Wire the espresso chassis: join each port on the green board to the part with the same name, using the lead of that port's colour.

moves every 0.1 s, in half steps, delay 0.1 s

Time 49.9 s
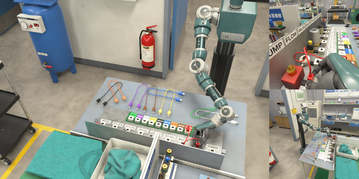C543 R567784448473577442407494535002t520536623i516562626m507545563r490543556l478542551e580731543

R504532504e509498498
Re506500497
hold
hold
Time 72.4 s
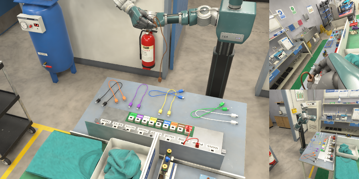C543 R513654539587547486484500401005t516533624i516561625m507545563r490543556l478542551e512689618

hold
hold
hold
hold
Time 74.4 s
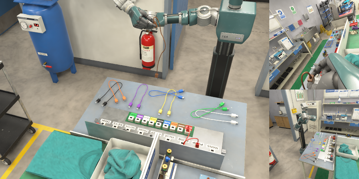C543 R513654539587547486484500401005t516533624i516561625m507545563r490543556l478542551e512689618

hold
hold
hold
hold
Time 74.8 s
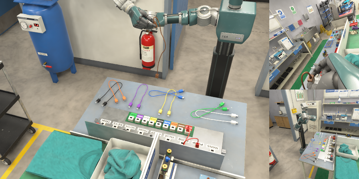C543 R513654539587547486484500401005t516533624i516561625m507545563r490543556l478542551e512689618

hold
hold
hold
hold
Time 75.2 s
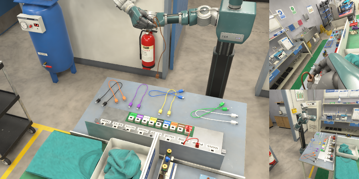C543 R513654539587547486484500401005t516533624i516561625m507545563r490543556l478542551e512689618

hold
hold
Rt501513496
hold
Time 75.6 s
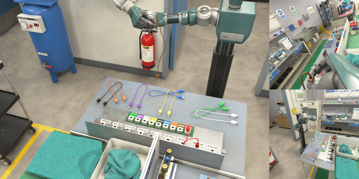C543 R513654539587547486484500401005t516533624i516561625m507545563r490543556l478542551e512689618

hold
hold
hold
R497520506
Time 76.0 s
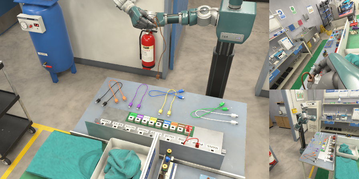C543 R513654539587547486484500401005t515533624i516561625m507545563r490543556l478542551e512689618

R491544511501502504500
R489562515506510524500e509480575
R492562518510518547500e515450594
R498552515514524563500e521436589
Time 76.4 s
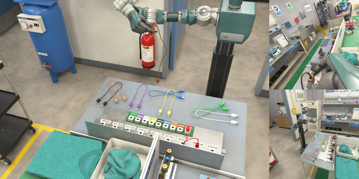C543 R510664541581556484480501402005t515533624i516561625m507545563r490543556l478542551e512688626

R502542509518526567500e524442570
R506536503524528568500e519456548
R506536500527530565500e512468525
R506536500528530561500e504484504
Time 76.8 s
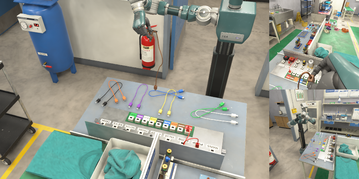C543 R509674543544588483462501407005t515533624i516561625m507545563r490543556l478542551e516676640

R503536500529530555500e503478500
R503554497526534544500e506468503
R503580494521542532500e508464506
R506606489511546515500e503488503
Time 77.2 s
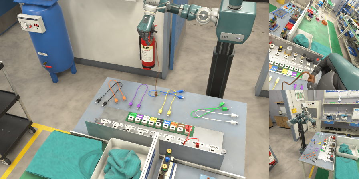C543 R507687543505600497438501421005t515533624i516561625m507545563r490543556l478542551e518669642

R508620482496546498500e500506503
R514622471485542487500e496518498
R523620463480538483500
R536616454477538483500
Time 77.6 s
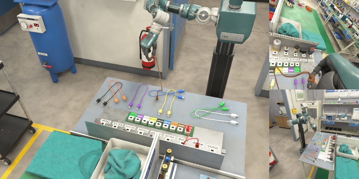C543 R509709539507599491420501440005t515533624i516561625m507545563r490543556l478542551e517670641

R545608443474538486500
R553596430472538487500
R556586422474540489500e500668408
R561576415473544492500e519664390
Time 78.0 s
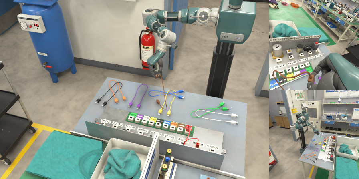C543 R518731526512595471407501463005t515533624i516561625m507545563r490543556l478542551e514691632

R567566410473548494500e538650379
R571562408472550496500e557634375
R571560408472550499500e572616377
R570562407472548501500
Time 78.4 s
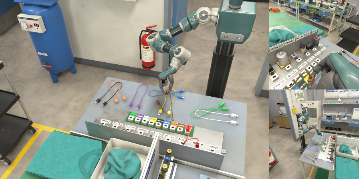C543 R531745507503588452400501496005t515533624i516561625m507545563r490543556l478542551e521722607

R570566407471546504500
R565576411474542504500
R558584418480536505500
R541586435486524505500
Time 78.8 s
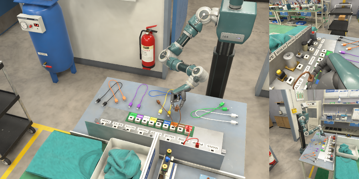C543 R544759488483577439404500527005t515533624i516561625m507545563r490543556l478542551e540740585

R526582455491514502500
R511568476
R503548489
R500528497
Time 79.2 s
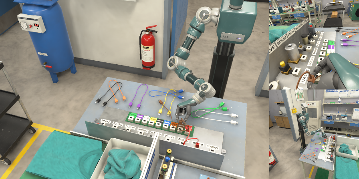C543 R548774479477574437406501535005t515533624i516561625m507545563r490543556l478542551e553747576

hold
hold
hold
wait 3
R500496500
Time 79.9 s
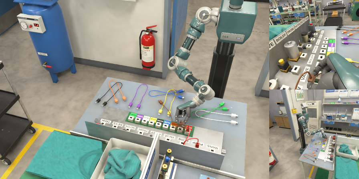C543 R548777479477574437406501535005t515533624i516561625m507545563r490543556l478542551e554748577

hold
R501498501
hold
Rt502514495
R504504502
R507512502500498497500
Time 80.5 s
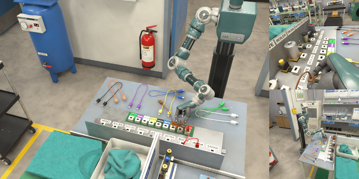C543 R548776479477574437406501535005t516533624i516561625m507545563r490543556l478542551e554748577

R508516503502498496500e499500501
R506514503e497500500
R501512501
R503512500
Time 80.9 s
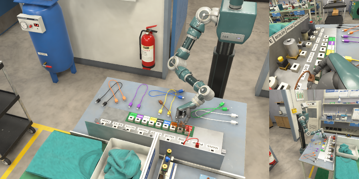C543 R549779479479575437406502534005t516534624i516561625m507545563r490543556l478542551e554748577

R503512500
R504512502
R503510503
hold
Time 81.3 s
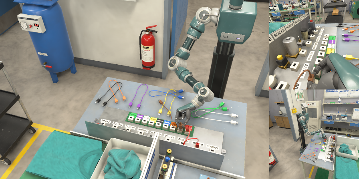C543 R549782479479574437406502534004t517534623i516562625m507545563r490543556l478542551e554749578

hold
Rt499511497
hold
R503502500
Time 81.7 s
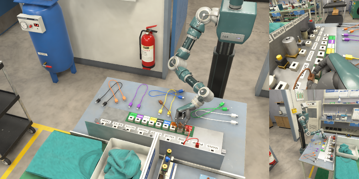C543 R548782479479574437406502534004t518535623i516562625m507545563r490543556l478542551e554749578

R503498500i502485495
R503494500
R503490500
R504486502
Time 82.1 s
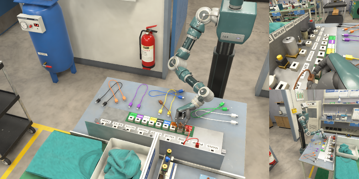C543 R549781479479575437406502534005t516534624i516562625m507545563r490543556l478542551e554749577

R504484502
R501488501
R501494501
hold
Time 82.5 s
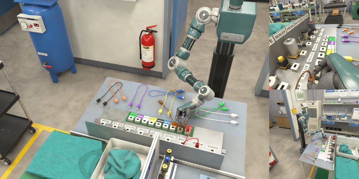C543 R549779479479575437406502534005t516534624i516562625m507545563r490543556l478542551e554748577

hold
R503498500503500503500
R501500499507500507500
R501504499
R503510500
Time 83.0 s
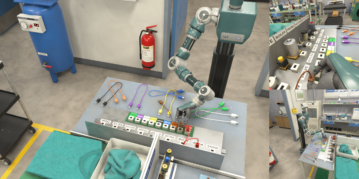C543 R549779479477576439406500534005t516534624i516562625m507545563r490543556l478542551e554748576

R504512502
R503512503
R501512501
R501512501
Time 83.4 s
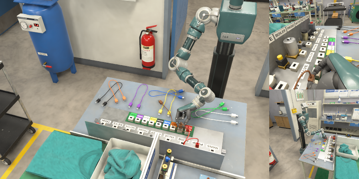C543 R549781479476576439406498534005t516534624i516562625m507545563r490543556l478542551e555749576

hold
hold
hold
R503512500501500501500t501522492i503477491m500500501r500500501
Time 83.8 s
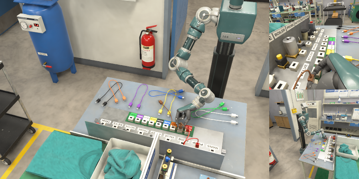C543 R549782479476576439406498534005t516534624i516561625m507545563r490543556l478542551e556749576

R503518500503500503500t503533483i506466482e502498496
R504522502503500503500t503534483i507465482e502500496
R506522503503500503500t503534483i508464481r500500499e503502497
R506526503503500503500m500500499
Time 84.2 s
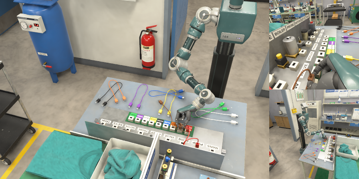C543 R549783479475575439406496534003t517535623i516561625m507545564r490543557l478542551e556749576

R506528503503500503500t501533484i507464481
R506532503504500502500t502533483
R506534503
R504534502506500500500
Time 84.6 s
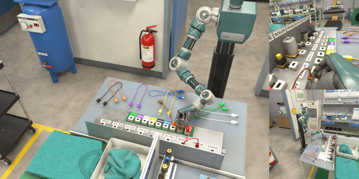C543 R549784479472574439406494535002t519536623i516562625m507545563r490543556l478542551e556749576

R504534502
R504534502
hold
hold
